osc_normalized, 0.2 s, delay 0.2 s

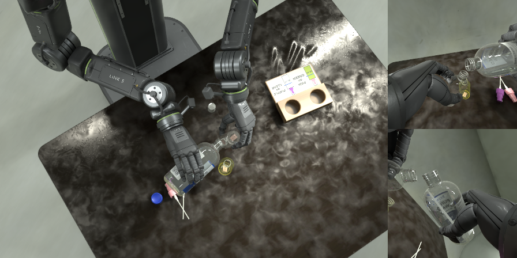R 515 -141 174, 70 -26 -67, 70 8 71, 55, tips 15 6 105, 17 72 105, 3 74 105, -11 74 102, -24 70 92. L 490 -14 135, 17 -51 -84, -97 -25 -4, 31, tips 13 -17 104, 20 -61 105, 5 -60 105, -8 -34 48, -18 -34 44. Base. Camera 662 -230 1287, -20 13 -97, 54 84 0

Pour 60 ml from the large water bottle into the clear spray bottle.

[0.004, 0.004, 0.007, -0.047, -0.010, 0.014, 0.01, 0.000, 0.000, 0.000, 0.000, 0.000, 0.000, 0.000, 0.000, 0.000, 0.000, 0.000, 0.000, 0.000, 0.000, 0.000, 0.000, 0.000, 0.000, 0.000, 0.000, 0.000, 0.60, 0.000, 0.000, 0.000, 0.000, 0.000, 0.000, 0.000, 0.000, 0.000, 0.000, 0.000, 0.000, 0.000, 0.000, 0.000, 0.000, 0.000, 0.000]
